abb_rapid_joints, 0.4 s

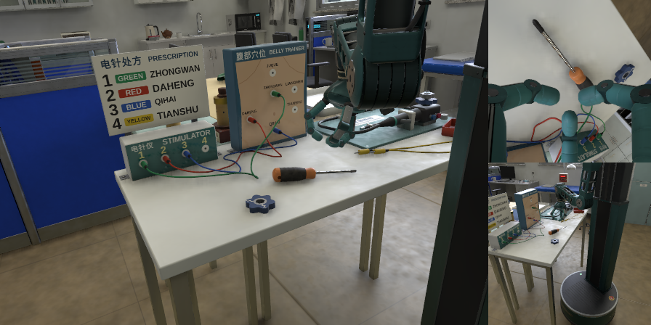R joints 90 2 106 -7 -103 -129, 129 -267 68, 43 32 -85, 68 50 53, 24, tips 0 -21 136, 17 10 136, -17 10 136. Torso joints 759. Base. Camera 231 481 348, 11 -92 -39, -99 -8 -7
MoveAbsJ [90.3,1.7,106.3,-6.5,-103.4,-128.7], vmax, fine, tool0;
g_MoveTo 24.1;
Set_thumb [0.0,-21.2,135.8];
Set_index [17.2,9.9,135.6];
Set_middle [-17.3,10.0,135.6];
Set_torso [759.0];
Set_base [0.0,0.0,0.0];

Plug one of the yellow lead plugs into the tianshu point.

MoveAbsJ [102.2,11.4,92.1,-5.6,-98.7,-134.8], vmax, fine, tool0;
g_MoveTo 27.5;
Set_thumb [0.0,-22.2,136.2];
Set_index [19.0,11.3,136.4];
Set_middle [-19.3,10.4,136.4];
